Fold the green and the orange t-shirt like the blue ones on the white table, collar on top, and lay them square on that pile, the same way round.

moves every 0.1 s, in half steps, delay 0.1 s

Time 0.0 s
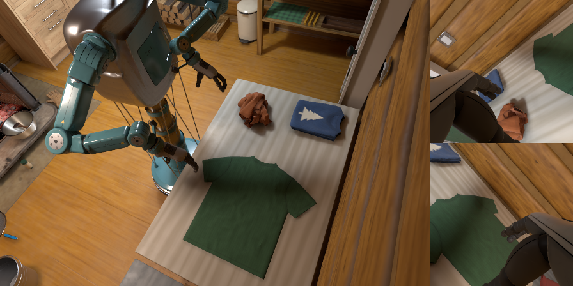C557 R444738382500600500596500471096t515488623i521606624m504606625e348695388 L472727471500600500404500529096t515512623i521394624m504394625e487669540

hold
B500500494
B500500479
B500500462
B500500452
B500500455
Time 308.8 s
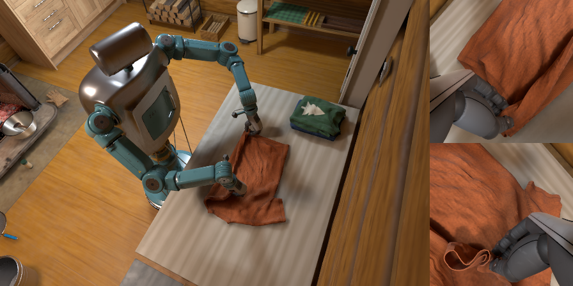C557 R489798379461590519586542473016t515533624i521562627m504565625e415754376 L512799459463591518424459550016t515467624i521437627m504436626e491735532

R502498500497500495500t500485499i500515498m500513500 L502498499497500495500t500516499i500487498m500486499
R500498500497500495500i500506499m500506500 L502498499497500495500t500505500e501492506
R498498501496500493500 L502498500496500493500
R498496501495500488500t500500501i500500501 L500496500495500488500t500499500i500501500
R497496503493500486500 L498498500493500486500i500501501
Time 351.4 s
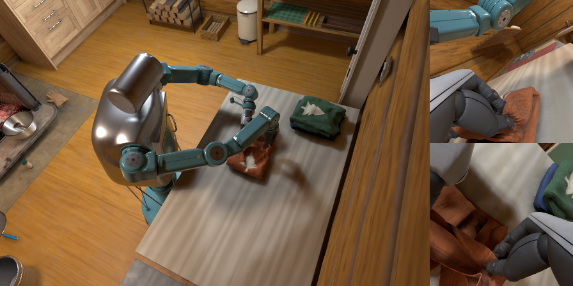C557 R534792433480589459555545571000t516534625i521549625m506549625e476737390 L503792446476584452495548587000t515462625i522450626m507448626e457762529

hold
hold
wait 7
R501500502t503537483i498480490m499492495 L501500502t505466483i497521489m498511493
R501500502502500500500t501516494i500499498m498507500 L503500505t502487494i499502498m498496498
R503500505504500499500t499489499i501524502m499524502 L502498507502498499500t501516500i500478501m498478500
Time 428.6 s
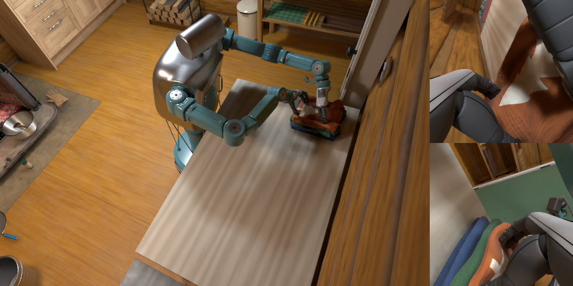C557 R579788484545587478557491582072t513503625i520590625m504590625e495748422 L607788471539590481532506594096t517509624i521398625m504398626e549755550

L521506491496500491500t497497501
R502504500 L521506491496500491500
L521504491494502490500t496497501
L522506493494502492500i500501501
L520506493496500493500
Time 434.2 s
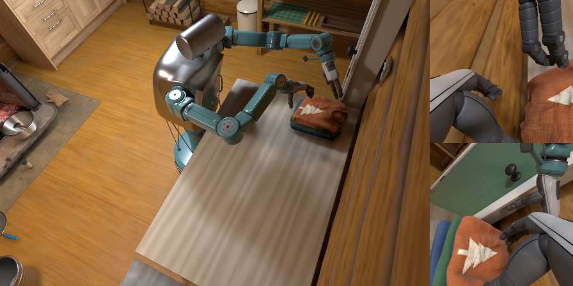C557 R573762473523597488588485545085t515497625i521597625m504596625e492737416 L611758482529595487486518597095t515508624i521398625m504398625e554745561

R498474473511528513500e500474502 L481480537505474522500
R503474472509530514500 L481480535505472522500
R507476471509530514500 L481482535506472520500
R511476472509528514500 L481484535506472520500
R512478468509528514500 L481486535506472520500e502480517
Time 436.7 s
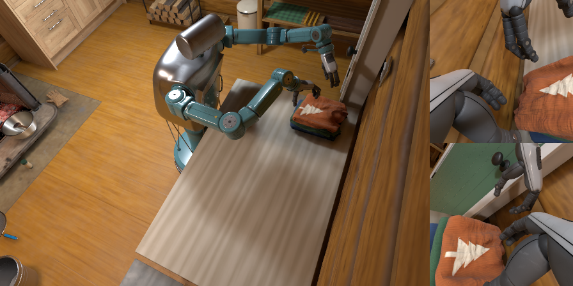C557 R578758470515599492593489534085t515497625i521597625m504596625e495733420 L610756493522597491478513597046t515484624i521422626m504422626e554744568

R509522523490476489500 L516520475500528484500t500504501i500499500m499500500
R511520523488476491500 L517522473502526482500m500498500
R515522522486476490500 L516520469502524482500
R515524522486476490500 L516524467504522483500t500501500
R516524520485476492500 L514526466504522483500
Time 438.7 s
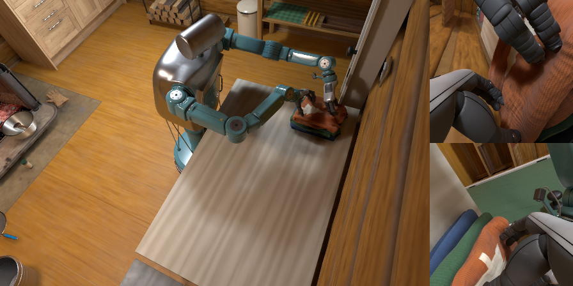C557 R586786482542588479560490580085t515497625i521597625m504596625e498748425 L619786475549584476537505593045t515483625i521424625m504423625e549749548

R500500500
hold
Li500499501
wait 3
L500502500
L500504500i500501499
L500506500t499501499
hold
L500504500
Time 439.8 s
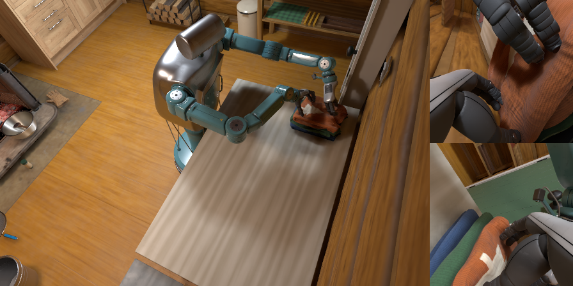C557 R586786482542588479560490580085t515497625i521597625m504596625e498748425 L619787475549584476537505593045t515483624i521423625m504423625e549750548

Lt500501500
L500504500
L500504500t501500501
L502504500
L502504500i500499500
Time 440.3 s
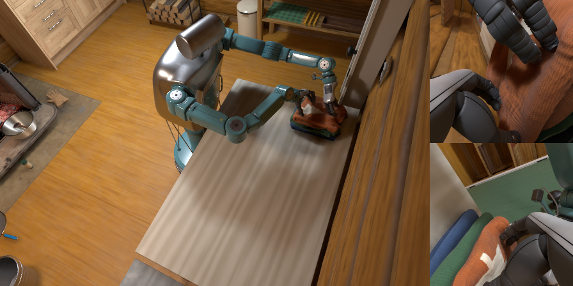C557 R586786482542588479560490580085t515497625i521597625m504596625e498748425 L619787475549584476537505593046t514484624i521424625m504423625e549750548

L500504500
hold
L500504500i500500501
L500504500
L500504500
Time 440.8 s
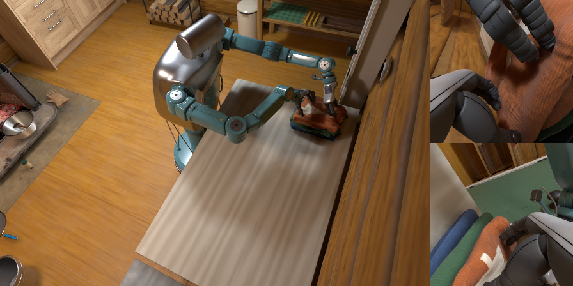C557 R586786482542588479560490580085t515497625i521597625m504596625e498748425 L619788475549584476537505593045t515483624i521423625m504423625e549750548

hold
Li501500500
Lt501500500
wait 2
L500504500i500500499
hold
L502504500
L502504500
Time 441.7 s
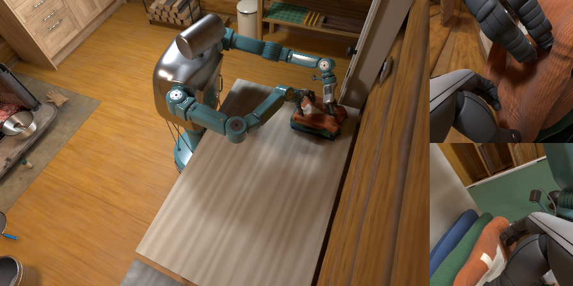C557 R586786482542588479560490580085t515497625i521597625m504596625e498748425 L619788475549584476537505593045t515483624i521423625m504423625e549751548

L500504500
Lt501501500
L500504500i500500501
R500502500 L500506500
R500504500500498500500
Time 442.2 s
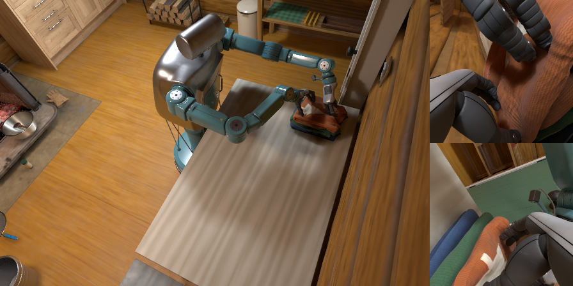C557 R586786482542588479560490580085t515497625i521597625m504596625e498748425 L619789475549584476537505593045t515483624i521423625m504423625e549751548

R500506500498496501500
R500506498498496501500
R500506500498496501500 L500506500
R500508500498494501500
R500508502
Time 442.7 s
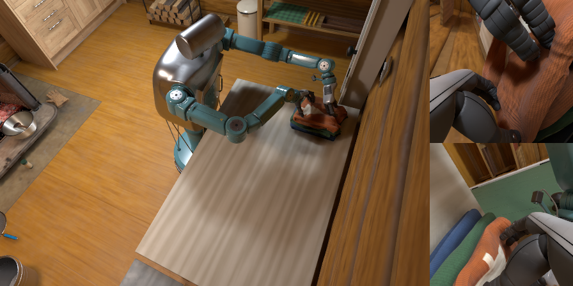C557 R586787482542588479557492582085t515497625i521597625m504596625e498748426 L619789475549584476537505593045t515483624i521423626m504423625e549751548

R498506501498496501500
R498502501498494501500i501500500 L502506500
R498502500498492501500
R498502501498492501500
R496502501498494501500 Li500500499
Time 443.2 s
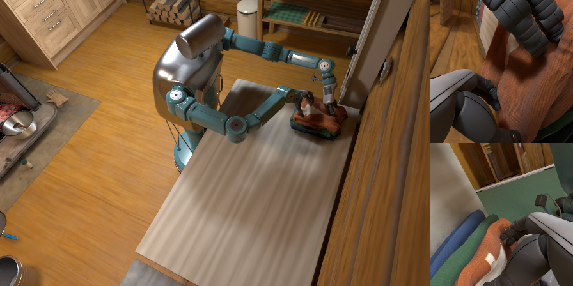C557 R585788482543588479552495585085t515497625i521597625m504596625e498748426 L619790475549584476537505593045t515483624i521423626m504423625e549751547

R495500503498494501500t501500499 L500506500
R493502502497494503500
R493502504495492503500
R493502504496492501500
R492500506498494501500 Li500499501
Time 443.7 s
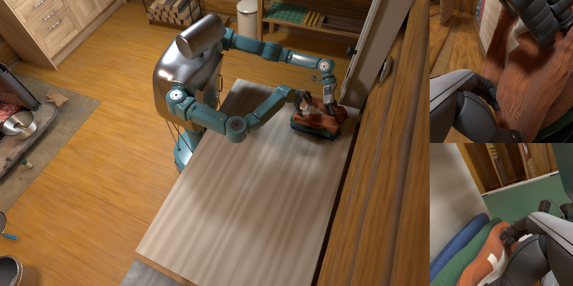C557 R584788483542588479547498588085t515497624i521597625m504596625e498748426 L619790475549584476537505593045t515483624i521423625m504423625e549751547

R491500504498494501500 L500506500
R490500506498494501500 Li500500501
R491502504498494501500t500499501
R491502504497494503500i500499500
R491502504498494501500
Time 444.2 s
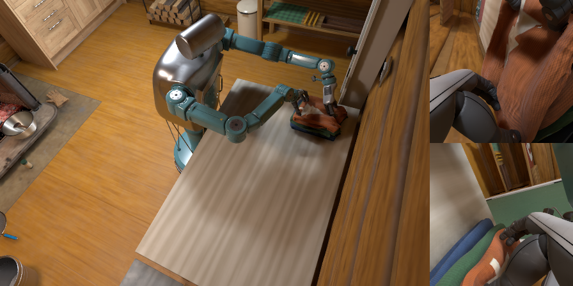C557 R581788484542588480542501591086t515496624i521597625m504596625e498747425 L619790475549584476537505593045t515483624i521423626m504423625e549751547

R493500504498496501500 Li501500500
Rt501501500i500501500 L500508500
R500500502
R500502500500500500500 L500506500
hold
Rt501500500
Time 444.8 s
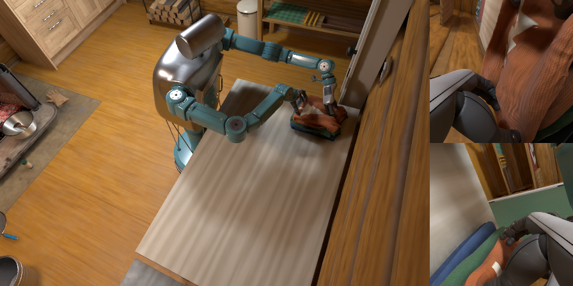C557 R579788485542588479540502592085t515497625i521597625m504596625e498747425 L619790475549584476537505593045t515483624i521423626m504423625e549751547

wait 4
Rt502500500 Li500500499
L500508502
hold
hold
L502506500
Lt501500500i501500501
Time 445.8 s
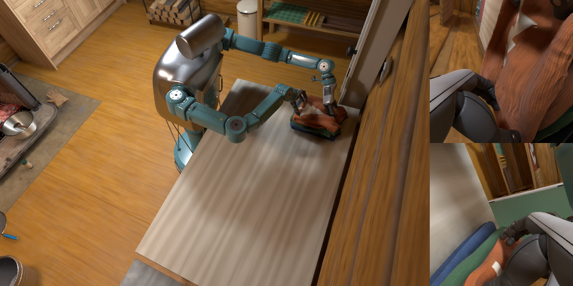C557 R579788485542588479540502592085t516497624i521597625m504596625e498747425 L619790475549584476537505593045t515483624i521423625m504423625e549752548

hold
Rt500500499 Li501500501
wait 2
Lt501501501
Rt500500501 L500508500
hold
R500498500 L500506500
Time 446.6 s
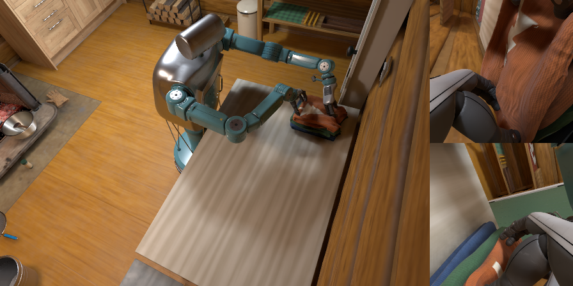C557 R579788485542588479540502592085t515497624i521597625m504596625e498747425 L619790475549584476537505593045t515483625i521423626m504423625e549751547

R500486500 L500494500
R499470498500502500500t501500500 L500478502t501501500
R497452497502504499500 L500458502
R495438497504506499500 L500442502i500500499
R495440495504510499500e496466491 L498438501500496502500
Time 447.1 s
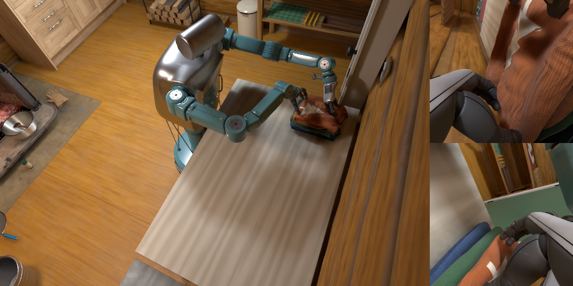C557 R579782484542588479541502591085t515497624i521597625m504596625e498744424 L619786476549584476537505593046t515484625i522423626m504423625e549750548

R496454493506514501500e496470493 L496444501499492504500t500499499i499500500
R496466491510520502500 L495452503498488510500
R495472488512524503500 L495458505497482512500
R495478486512524503500 L494466507495478513500
R495482486514524503500 L494470507494478515500
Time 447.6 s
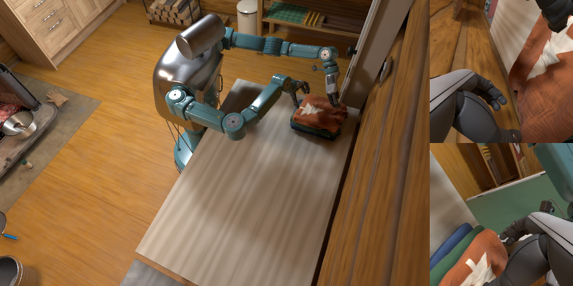C557 R577770482538590480554496584085t515497624i521597625m504596625e496738422 L618772477546586480528508596045t516483624i521423625m504423625e551745550

R494484484514524503500 L491472510496480516500
R494484482511524505500 L489472510496480516500
R494486484511524505500 L489476512497478514500
R494488484514526503500 L488478514495478513500
R492488482514526503500 L486480515494478515500
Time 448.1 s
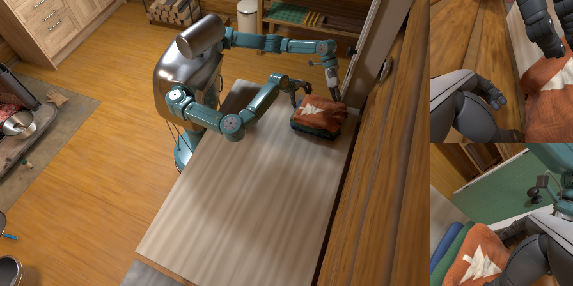C557 R576766478531594482572489569085t515497624i521597625m504596625e494736420 L615764479538591484507514599045t516483624i521423625m504423625e552745555

R492488482511524505500 L486480515496478516500
R494488482511524505500 L488482516496478516500
R492488482512524503500 L488484516496478516500
R492486482511524505500 L488484516499480514500
R494484482511524507500e495484495 L486484517501480515500e504488515
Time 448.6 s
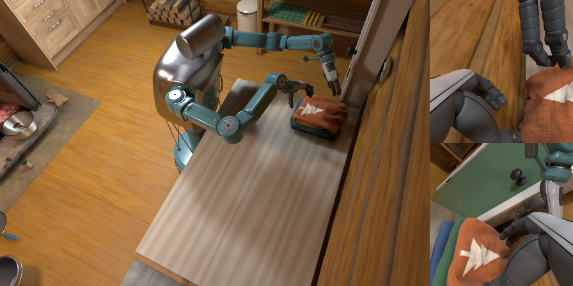C557 R573763474524596487586485549085t515497624i521597625m504596625e492736417 L611759483528595487485517597045t516483624i521423625m504423625e553746561

R496482483510524509500 L487484520503478515500
R498480481510524511500 L487486521504478515500
R501482478507524512500 L487484521504480515500
R506482477507524512500 L486486523504480515500
R508480477507524512500 L486486525505478514500
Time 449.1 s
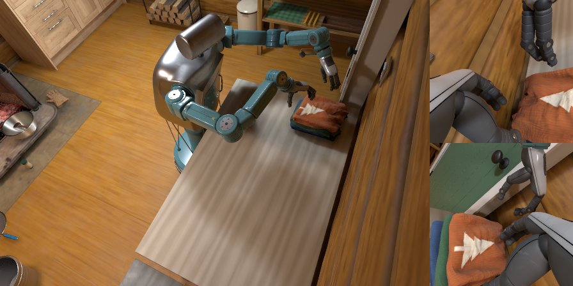C557 R572758469514599492595489528085t515497624i521597625m504596625e492732417 L607755489516598494465512593045t516483624i521423625m504423625e554744564

R508480475507524512500 L485488527505478514500
R509480473508524510500 L487488530504480515500
R510482474508524510500 L484490531504480515500
R512482476508522510500 L485492529504480515500
R510482476508520510500 L487494528505482514500
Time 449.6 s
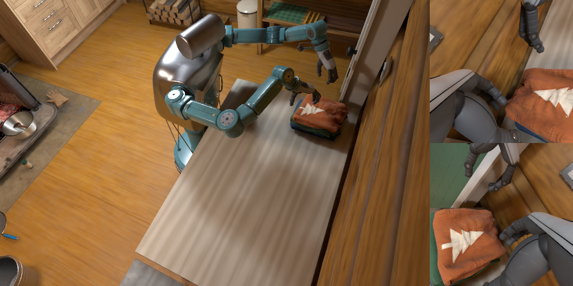C557 R574753462502600498600498506085t515497624i521597625m504596625e493728420 L603752496504600500447502585045t516483624i521423625m504423625e554741568

R509486481506516508500 L490496522504486509500
R505492487503512505500 L492496517502490507500
R504496493
R501498496
R500500498500500500500 L500500500
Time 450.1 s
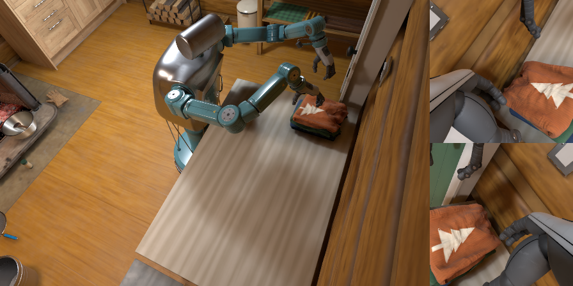C557 R576750458496600502600505493085t515497624i521597625m504596625e495725423 L600751502496600502437495578045t516483624i521423625m504423625e555741570

hold
hold
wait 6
R498500500m500501500 L498500501t499501500i500499500m500499500
R490498500t500494499i500505500m500507500 L492498506500498500500t499507500i500494500m500494500
R478496497500502500500t500491499i500506500m500510500 L485498511t500512500i500488500m500488500
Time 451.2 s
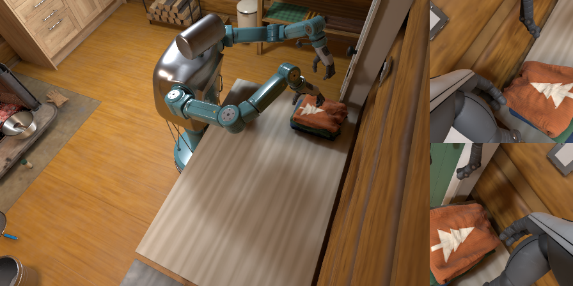C557 R575750458496600502600505493086t515497624i521597625m504597625e495725422 L600751502496600503437495578046t515483624i521422625m504422625e555741570

R464494495i500507499 L475496517500496500500t500516500i500484500m500484500
R454494495500504500500 L468494523500496500500t500518500i500483500m500483500
R444492493498504500500e468492463 L462492530500496500500t500517499i500487500m500483500
R438492493498504500500e466492463 L458490531499496498500t500512499i500492499m500488500
R436492493500504500500e462494462 L455490532500494498500i500494499
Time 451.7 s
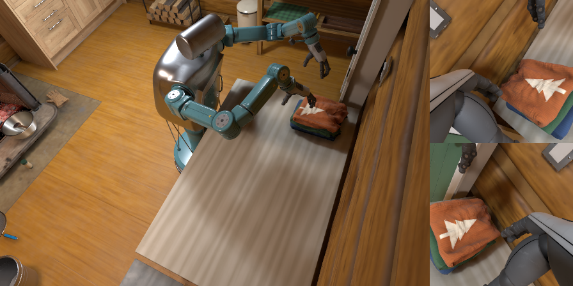C557 R566749457496600502599504491096t515488623i521604625m504606625e489725416 L593750507496600502435496576091t515506624i521400626m504400626e555743576

R436492493500504500500 L457490533500494500500
R436490491500504500500 L457490533500494500500e497498538
R438490493500504500500 L457490533500494500500e496492544
R438492493500504500500 L455490532500494500500e493484548
R436492493498504500500 L455490532500496500500e490480549
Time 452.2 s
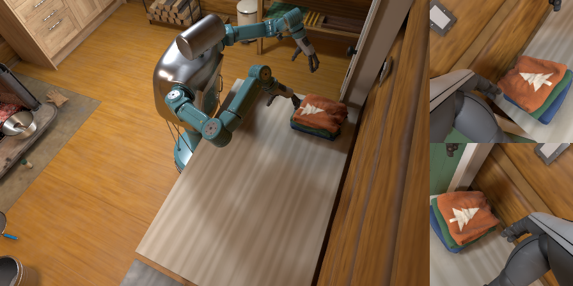C557 R549746455498600501599502487096t515488623i521604625m504606625e480724406 L582747516498600501431497572096t515512623i521396625m504394625e554744587

R436492493 L455490532500496500500e488478549
R436492493500502500500 L457492533500494500500e490484543
R438492491500504500500 L458490531498494500500e488482540
R438490491498504500500 L458492531498494500500e486480540
R442490494498504500500 L460490529e488484534
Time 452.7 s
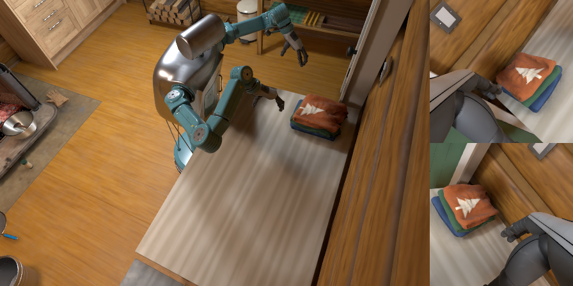C557 R532744452499600501599501484096t515488623i521604625m504606625e469723400 L570745524499600501427499569096t515512623i521396625m504394625e551739599

R448494496500504500500 L464492528500496500500e490490526
R460496495 L474494521500496500500e491488520
R472496495 L480494514e492488517
R486498499 L490498508e496494509
Le497494503
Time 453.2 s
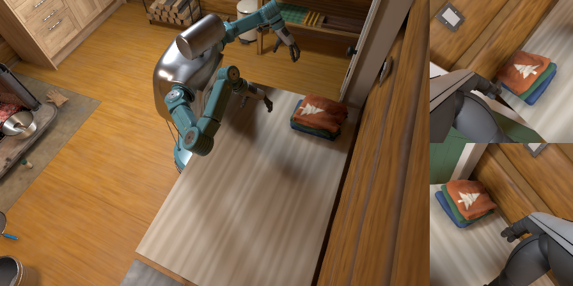C557 R520742451500600500598500481096t515488623i521604625m504606625e462722396 L561742530500600500425500566096t515512623i521396625m504394625e548736606

hold
R500500500 L500500500
hold
L500500500
hold
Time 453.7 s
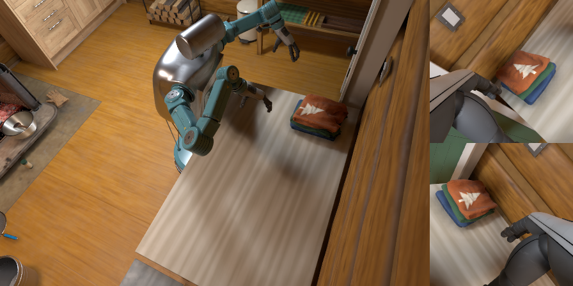C557 R519743451500600500598500481096t515488623i521604625m504606625e461722396 L561743531499600500425500566096t515512623i521396625m504394625e548735607

hold
hold
hold
hold
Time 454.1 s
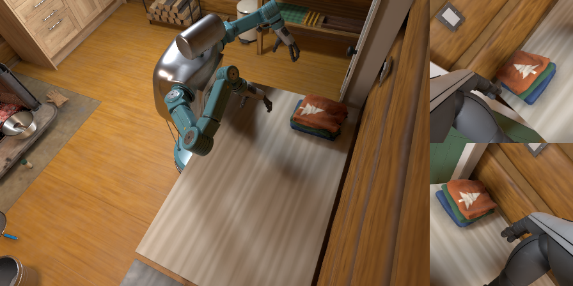C557 R519743451500600500598501481096t515488623i521604625m504606625e461722396 L561743531499600500425500566096t515512623i521396625m504394625e548735607

hold
hold
hold
hold
hold
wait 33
done
